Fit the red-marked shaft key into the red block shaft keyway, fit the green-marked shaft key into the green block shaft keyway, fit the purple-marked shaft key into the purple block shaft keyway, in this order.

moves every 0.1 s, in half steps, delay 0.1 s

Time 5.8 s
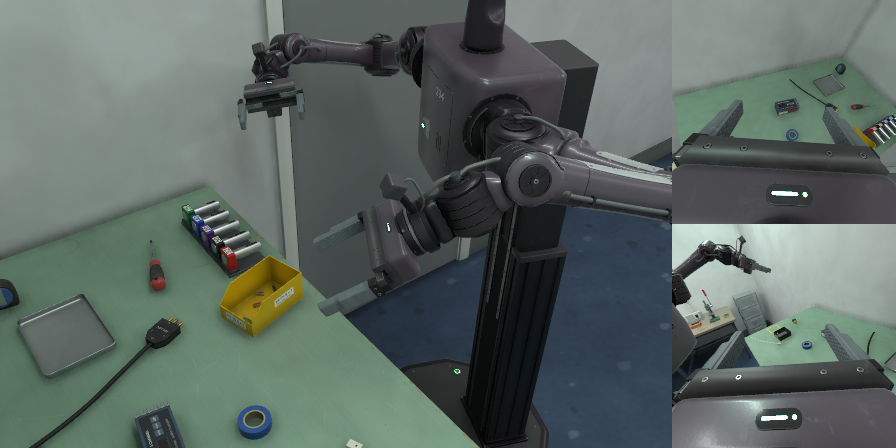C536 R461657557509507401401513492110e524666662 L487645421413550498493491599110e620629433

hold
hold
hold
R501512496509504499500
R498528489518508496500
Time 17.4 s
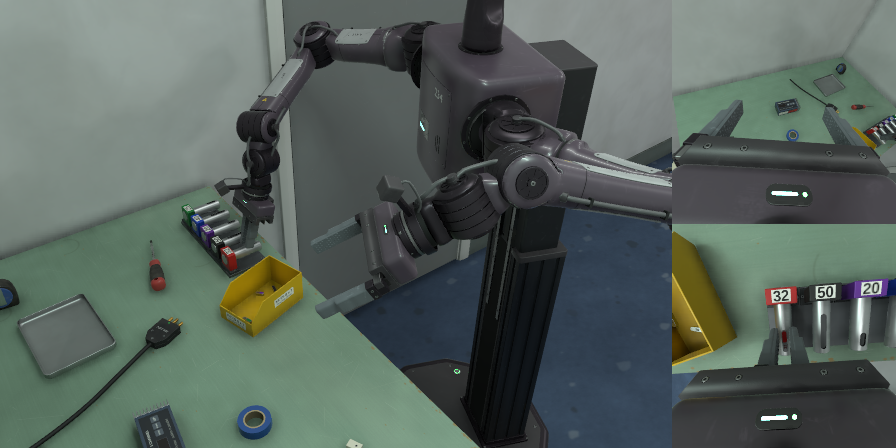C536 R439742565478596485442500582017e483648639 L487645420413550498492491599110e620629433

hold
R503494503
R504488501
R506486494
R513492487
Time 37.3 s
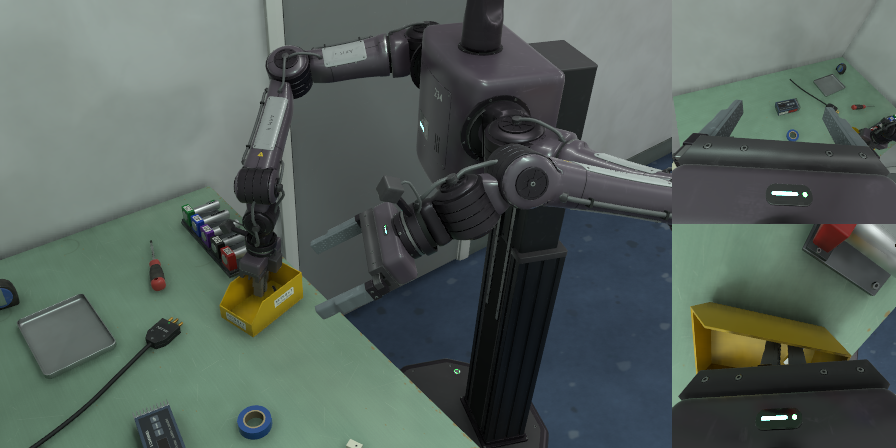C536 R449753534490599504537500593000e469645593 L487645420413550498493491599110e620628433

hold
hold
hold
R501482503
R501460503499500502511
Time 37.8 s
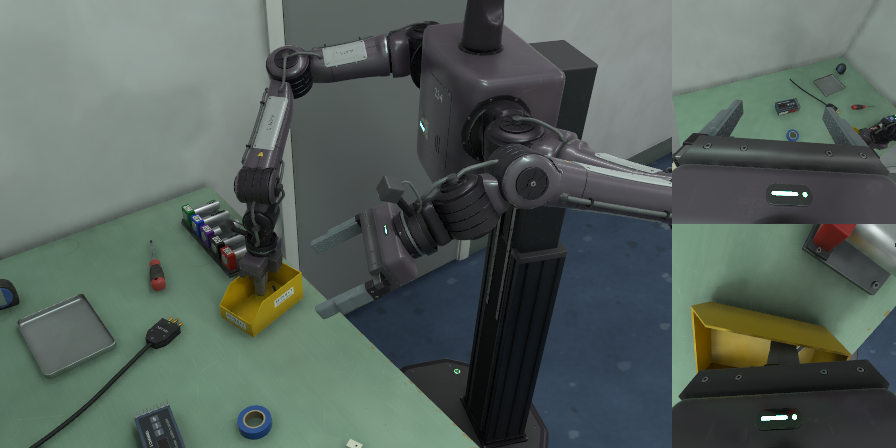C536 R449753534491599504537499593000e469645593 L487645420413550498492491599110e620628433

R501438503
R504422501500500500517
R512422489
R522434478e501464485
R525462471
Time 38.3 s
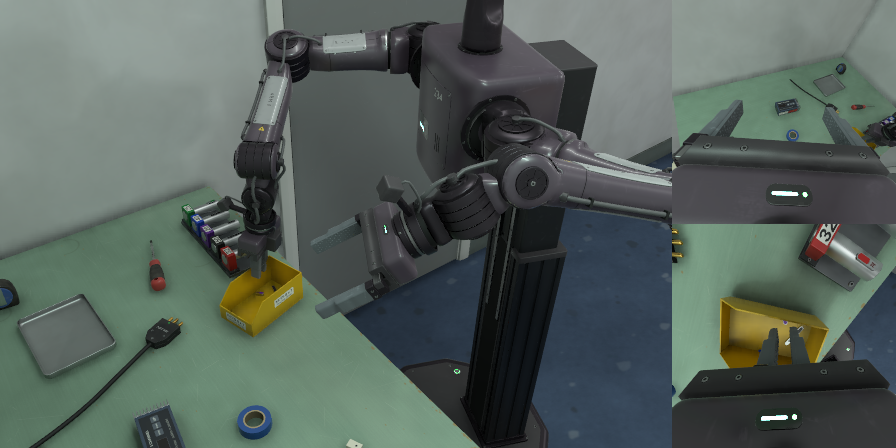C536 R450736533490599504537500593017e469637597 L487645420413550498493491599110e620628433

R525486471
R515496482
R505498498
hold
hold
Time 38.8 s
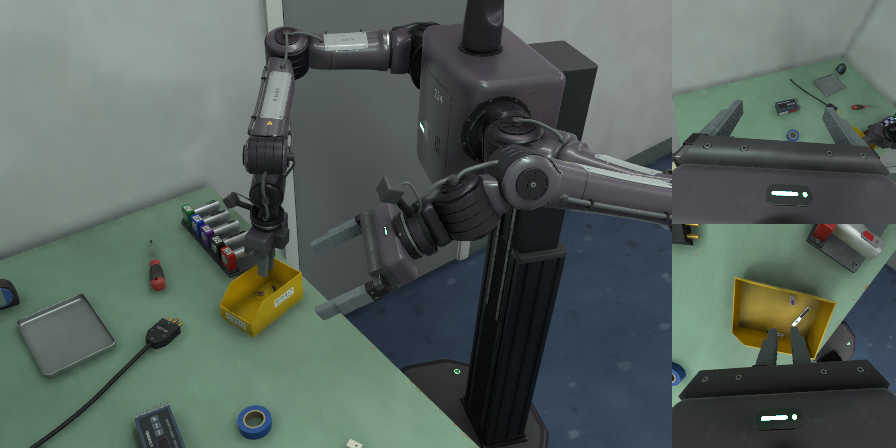C536 R454731527490599504537500593017e469634592 L487646420413550498492491599110e620629433

R492502518499496497500
R481508531499492497500
R479526535499492497500
R483544532497492497500
R491560520
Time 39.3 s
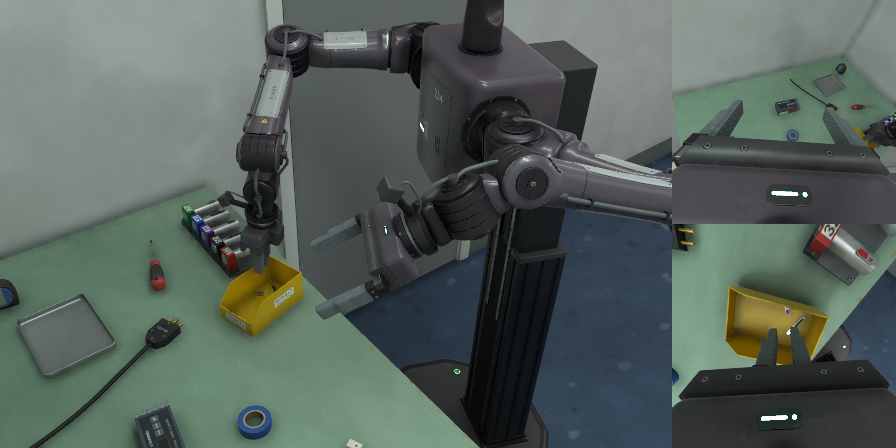C536 R450735533492600503533500595017e469636598 L487645420413550498492491599110e620629433

R498568506
R502562501
R504550501
R501534503
R501522503
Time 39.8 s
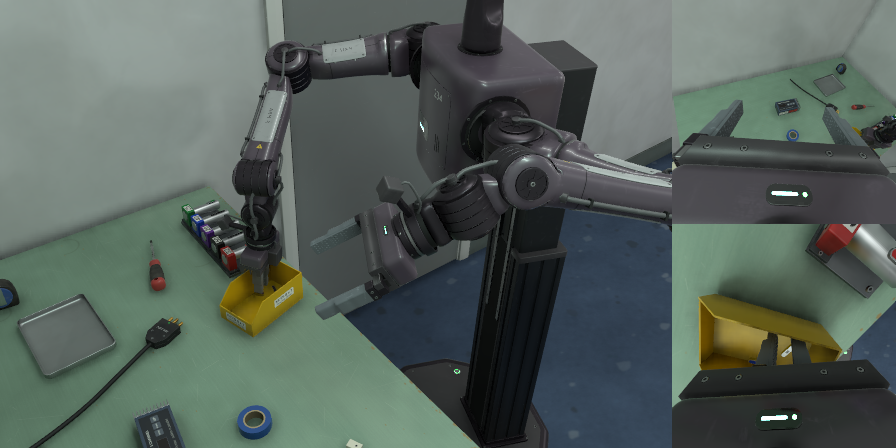C536 R450751534493600502531500595017e469644595 L487646420413550498492491599110e620629433

R501512503
hold
hold
hold
R502498501500500500483
hold
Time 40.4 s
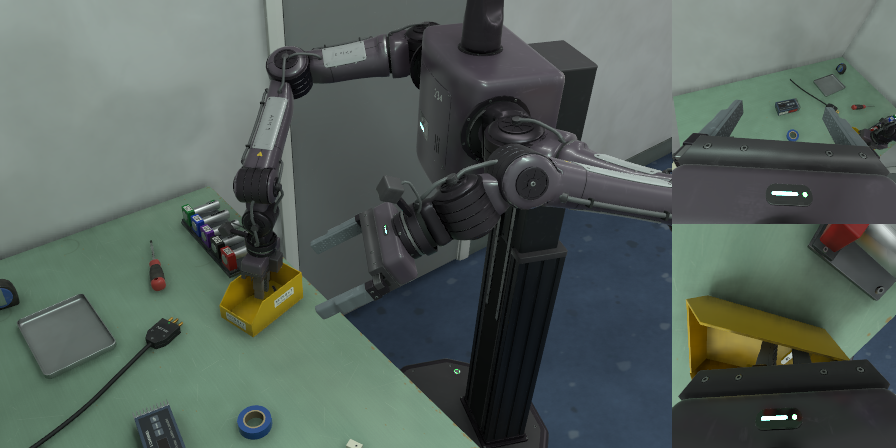C536 R449754535493600502531500595017e469646595 L487645420413550498492491599110e620629433

hold
hold
hold
hold
hold
hold
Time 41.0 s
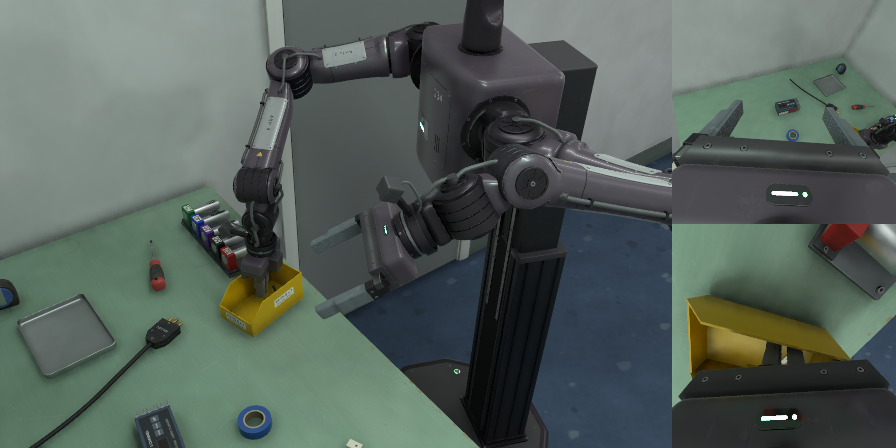C536 R450754534493600502531500595007e469646595 L487645420413550498492491599110e620629433

R501476503e498480499
R501448503
R501422503
R503406503
R499398510501496504500
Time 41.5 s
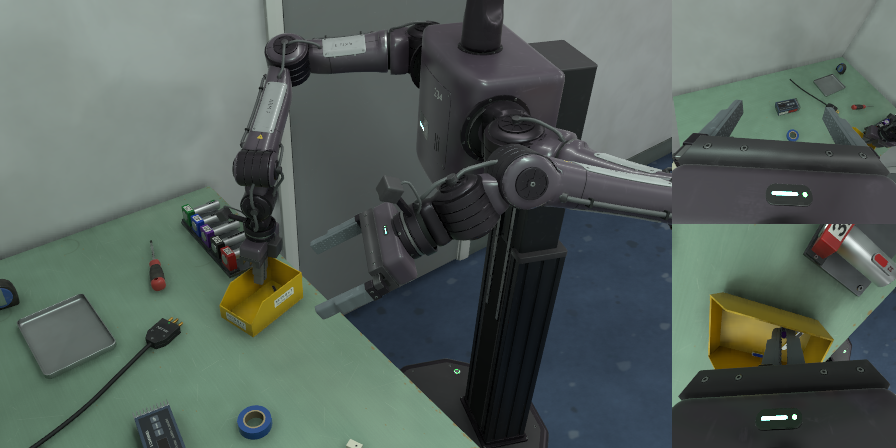C536 R449741535492600502531501595007e469640597 L487646420413550498493491599110e620628433

R495404520499492508500
R488430534499486516500
R483458549498480525500
R480476557497476528500e516474571
R480484559497474528500e520482572
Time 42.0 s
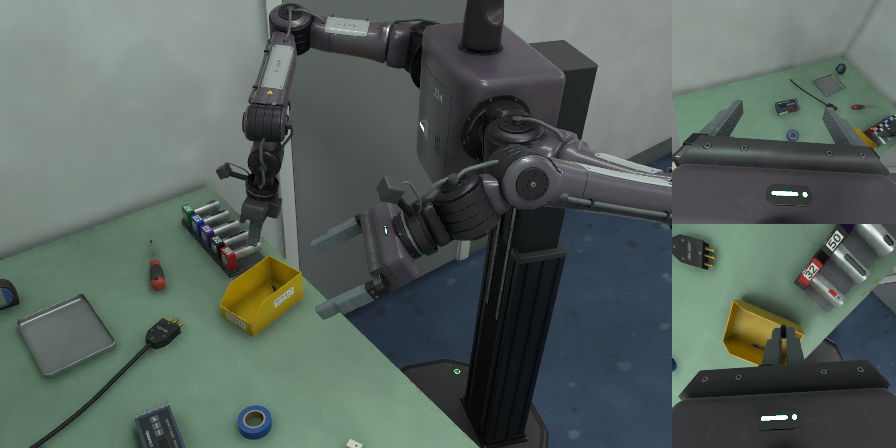C536 R446722543477597499518506598007e470627610 L487645420413550498493491599110e620628433

R481490561499474527500e525490576
R480494565500472523500e531496581
R480498571503470522500e540502588
R480504578504468518500e549506591
R480514584507466511500e556516589
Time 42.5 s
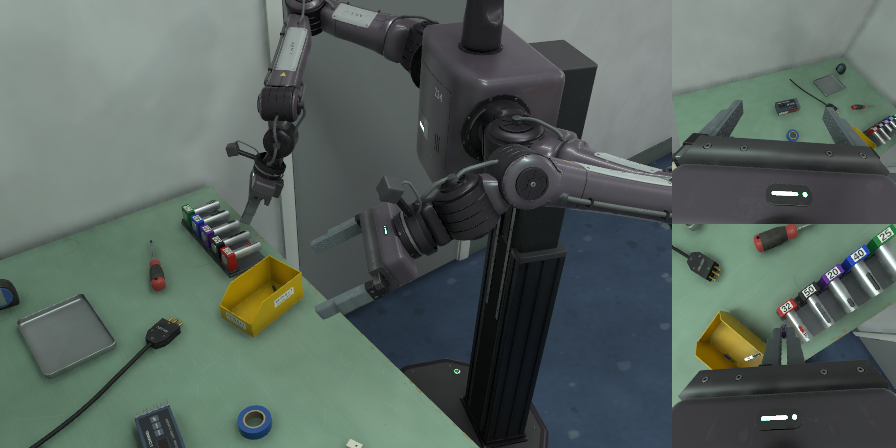C536 R440721563456589489486505599007e482625637 L487645420413550498493491599110e620628433

R481522586509466505500e565532588
R483532585509466499500
R484538583509464492500e548524550
R486540578509466486500e535522533
R489542570508470484500
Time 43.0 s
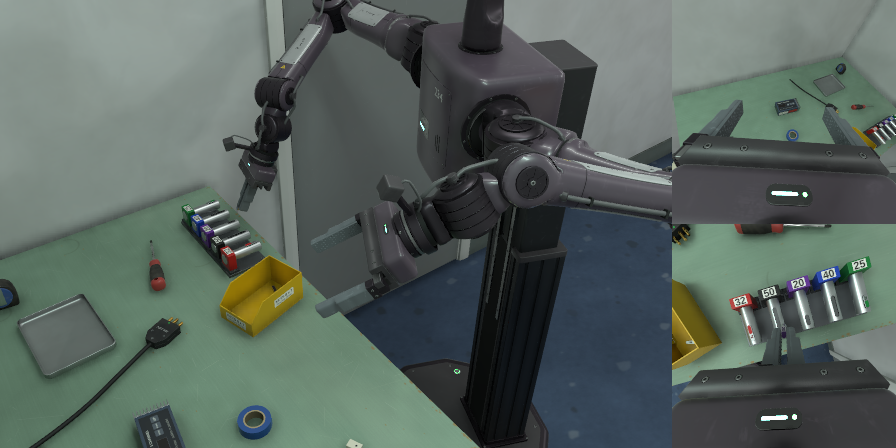C536 R435730586464592483455499589007e496632654 L487645420413550498493491599110e620628433

R493536557507476486500
R496524541506482489500
R499512521504490493500
hold
hold
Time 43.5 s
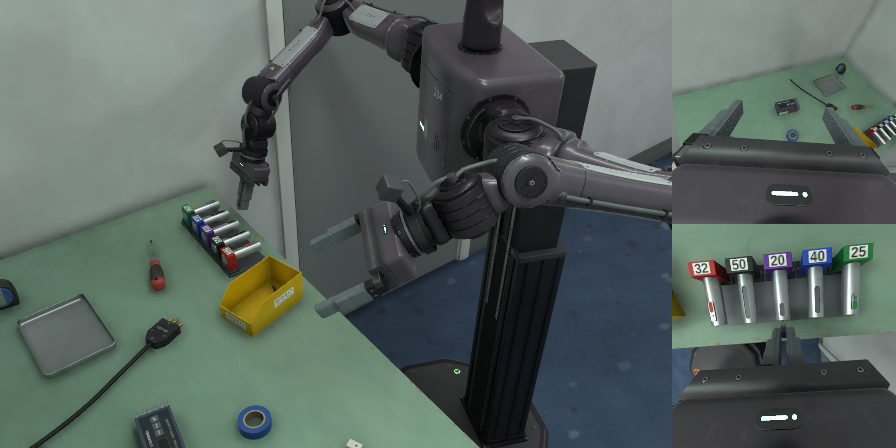C536 R433736595475595482443500582007e496633655 L487645420413550498492491599110e620628433

hold
hold
hold
R498500499504500493500
R495502496510500484500
R490504492515498480500
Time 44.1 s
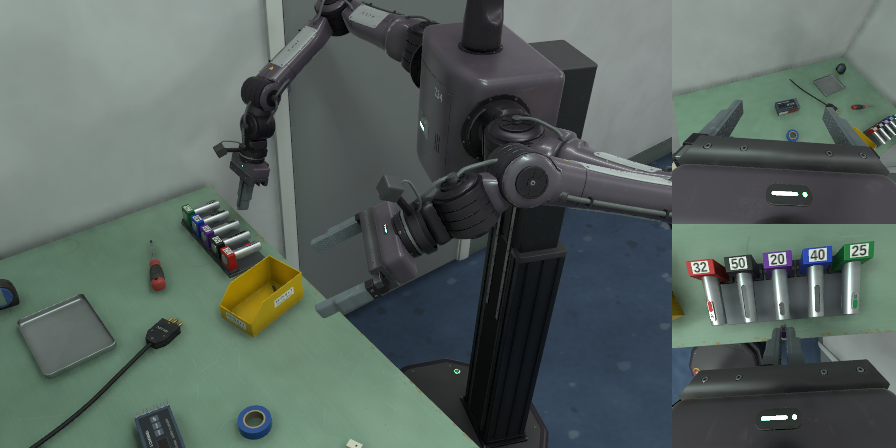C536 R433736595477596484443500582007e495633653 L487645420413550498493491599110e620628433

R488504492519498475500
R489502490520500473500
R489502490520502473500
R490506492517500476500
R494508494515500480500
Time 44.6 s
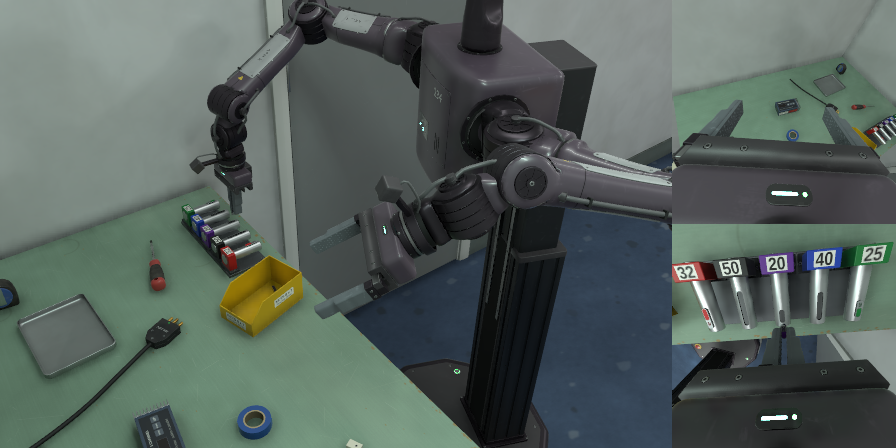C536 R430737592500600500443500582007e479631634 L486646420413550498492491599110e620628433

R495512496510500489500
R499514497504500495500
R501510503
R501502503
hold
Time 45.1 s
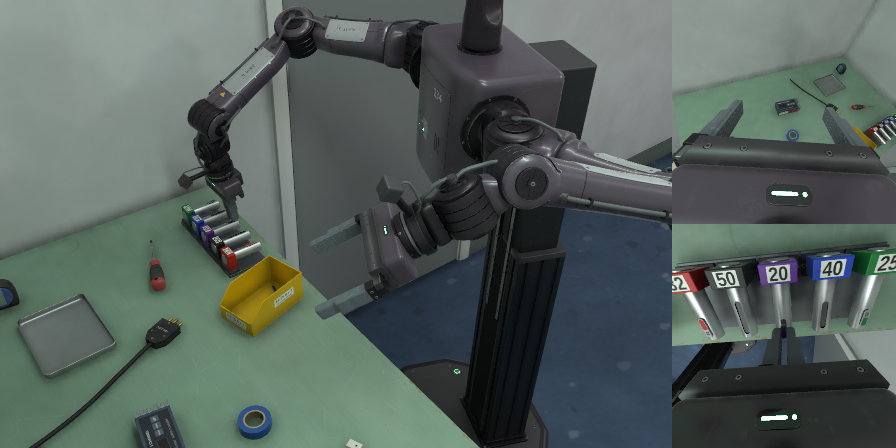C536 R428741591511599508443500582007e473634622 L487645420413550498492491599110e620628433

hold
R501504503
R499508502
R500508500
R500504500
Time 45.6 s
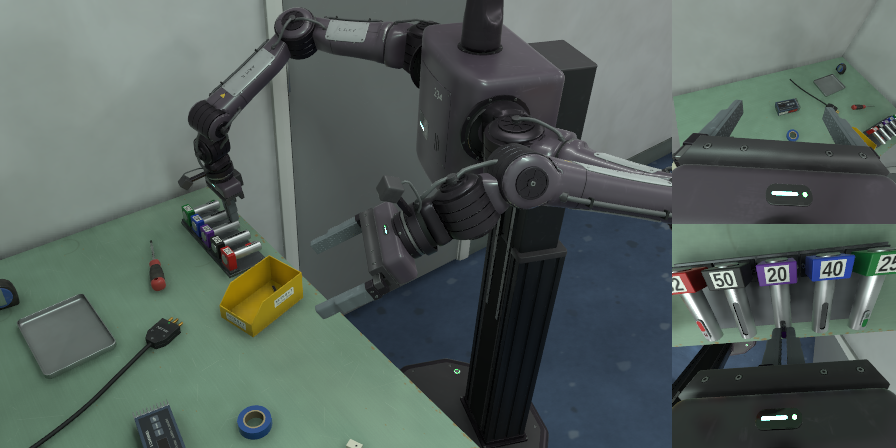C536 R428742591511599508443500582007e473635622 L487645420413550498492491599110e620628433

R496502499499500502500
R494502498496500505500
R496502499492498512500
R496502499487498521500
R497504501484500522500
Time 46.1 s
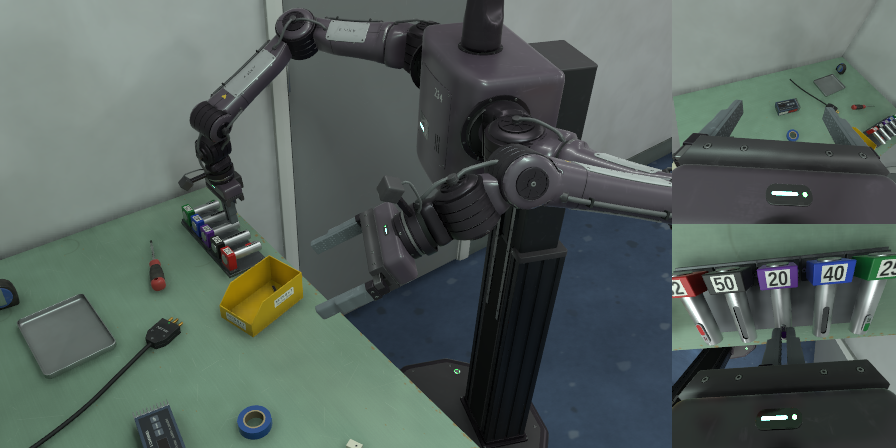C536 R427743590507600505442500582007e474635624 L487645420413550498493491599110e620628433

R499506502485500520500
R499504502491500514500
R501502503496500505500
hold
hold
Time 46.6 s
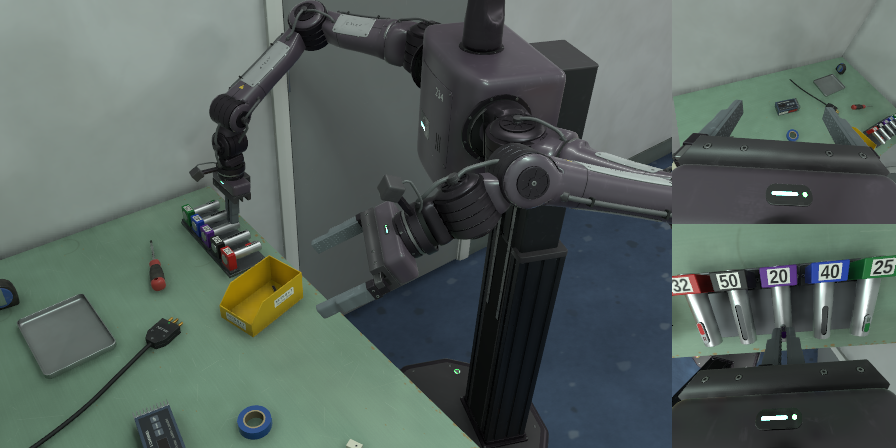C536 R427743590493600495442500582007e480635636 L487645420413550498492491599110e620628433

hold
hold
R501502503499500502510
hold
hold
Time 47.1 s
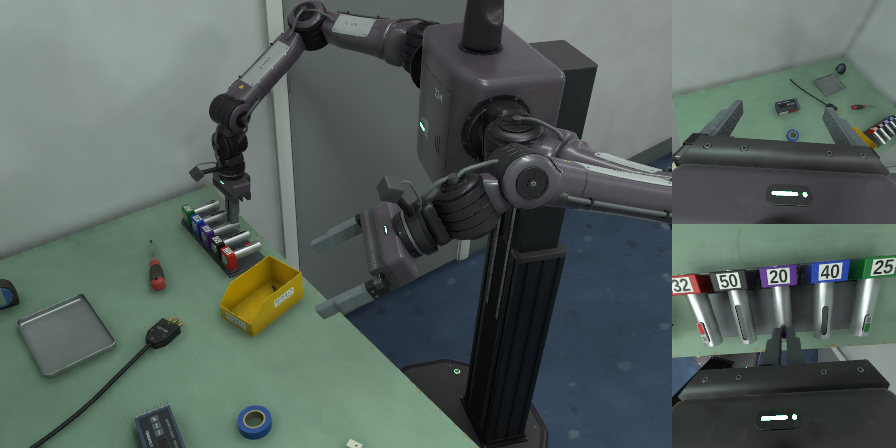C536 R427743590493600495442500582007e480635636 L487645420413550498492491599110e620628433

hold
hold
hold
R503494499
R501486496
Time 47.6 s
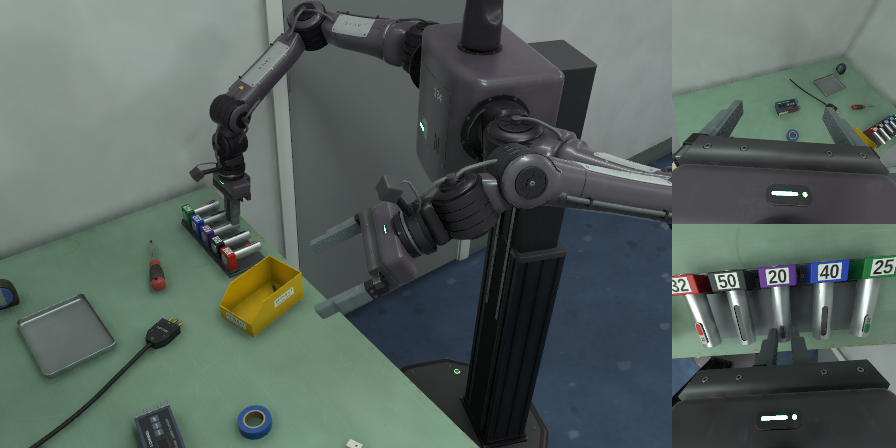C536 R427743591493600495442500582017e480635636 L487645420413550498492491599110e620628433

R499484489
R498492476
R496502473
R498510487
R503510499
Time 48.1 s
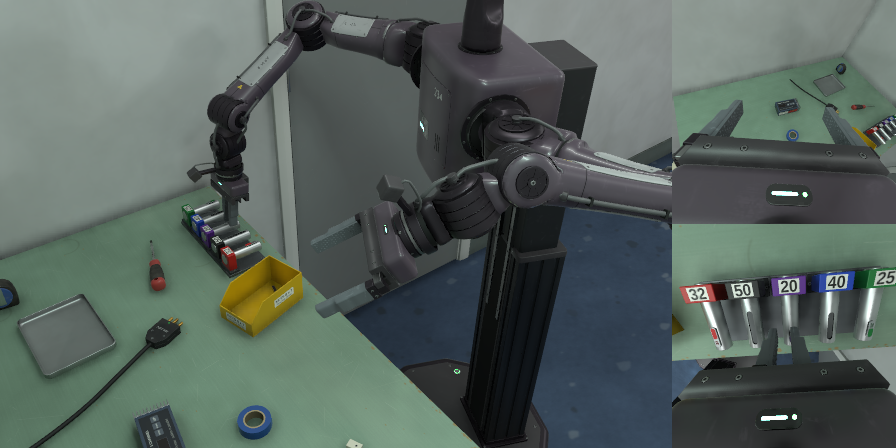C536 R427742586493600495442500582017e479635634 L487645420413550498492491599110e620628433

hold
hold
hold
R503482503
R503458503497500501514
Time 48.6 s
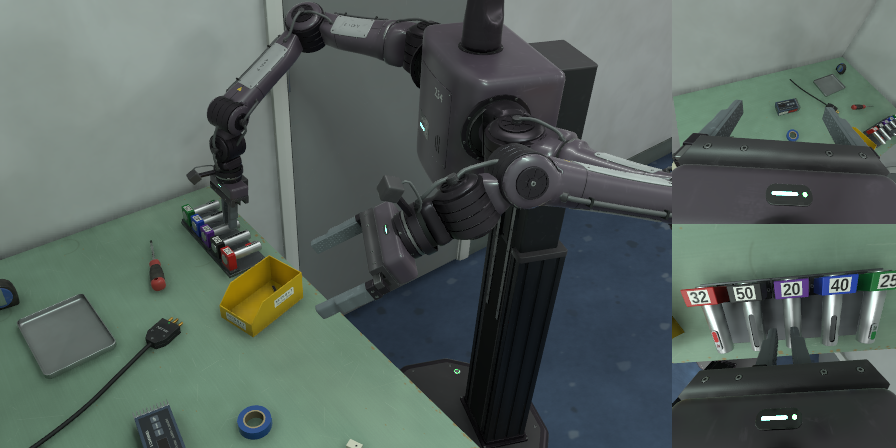C536 R427742586493600495442500582017e478635633 L487645420413550498492491599110e620628433

R504432506492500512500
R507420511484500522530
R509426511480500527500
R509438511479500529540
R507444511479500529537
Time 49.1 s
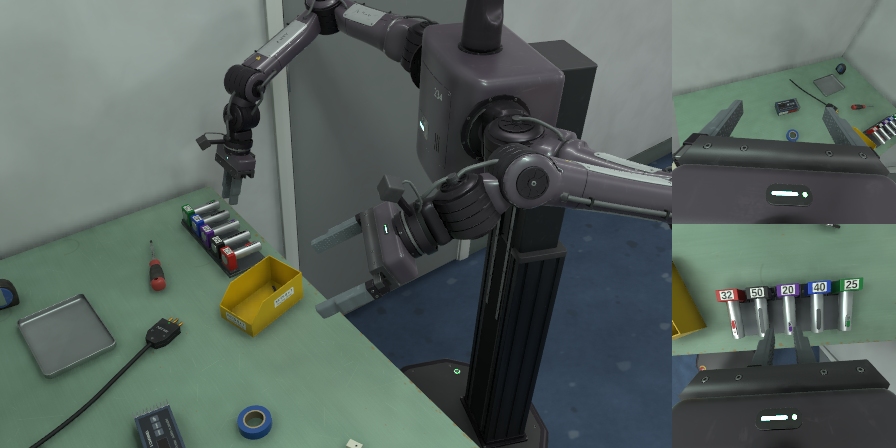C536 R428722588473594482442499582040e494630652 L487645420413550498493491599110e620628433

R506446508480500527530
R506456506484500522500
R507468504488500517500
R503482503
R502494501497500501500
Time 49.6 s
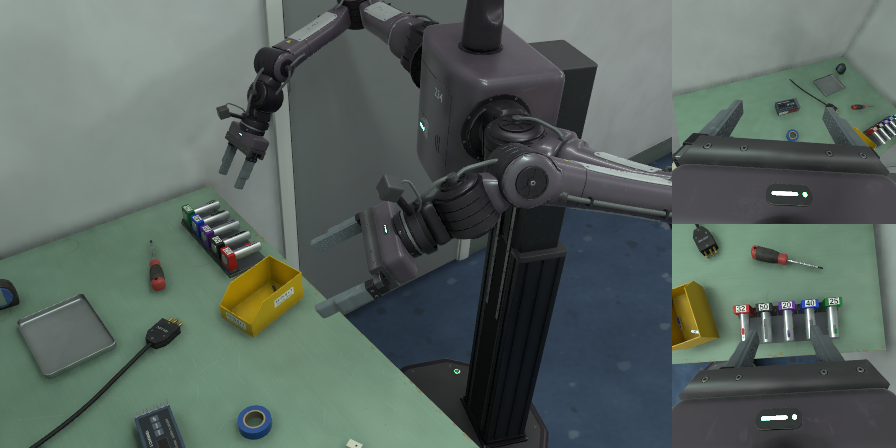C536 R429712589456585470443499582070e508633663 L487645420413550498493491599110e620628433

hold
R502500501
hold
hold
hold
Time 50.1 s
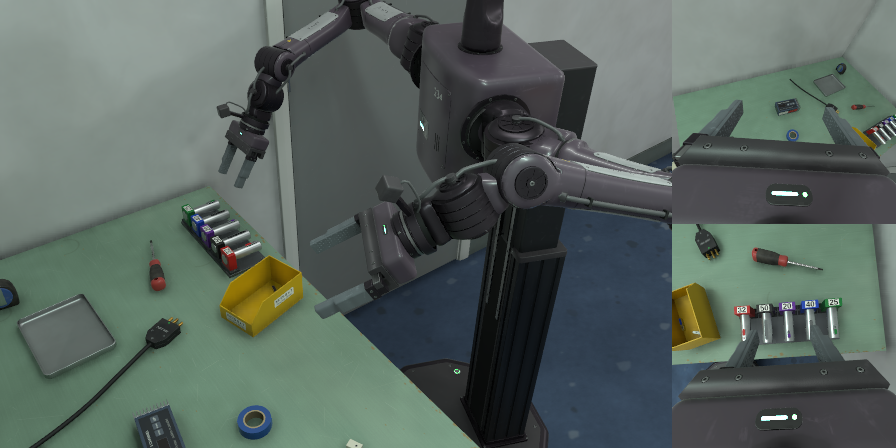C536 R429712589457585470443500582070e509633663 L487645420413550498492491599110e620628433

R504500501
hold
hold
hold
hold
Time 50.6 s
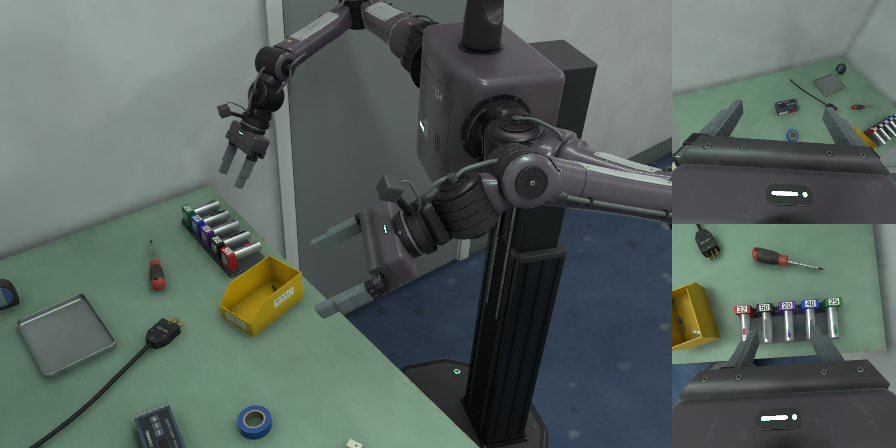C536 R429712589457585470443500582070e509633663 L487645420413550498492491599110e620628433

R502498501
hold
hold
hold
hold
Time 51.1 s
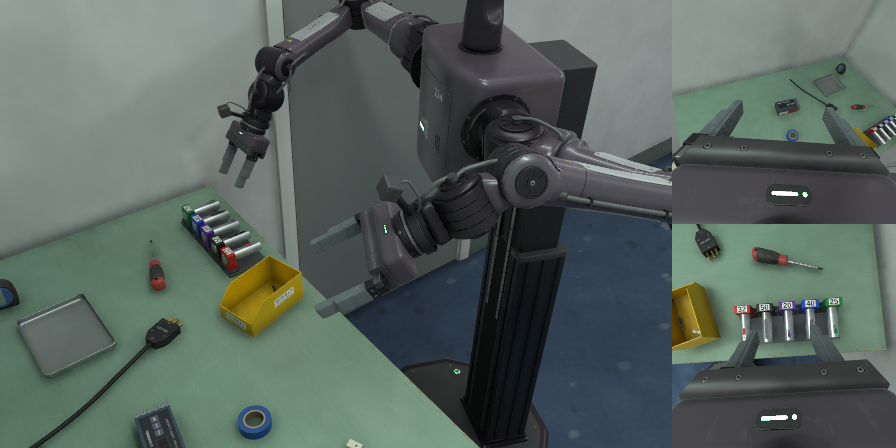C536 R429712589457585470443500582070e509633663 L487645420413550498493491599110e620628433

done
